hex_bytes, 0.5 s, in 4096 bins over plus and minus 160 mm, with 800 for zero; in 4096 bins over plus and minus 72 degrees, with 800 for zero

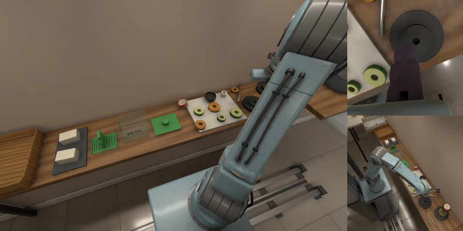R 403 448 552, -1 94 34, 100 0 1, 0. Base. Camera 573, 0 78 63, 100 0 0

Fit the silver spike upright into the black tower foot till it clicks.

8397219E079569A9A5A38800800800
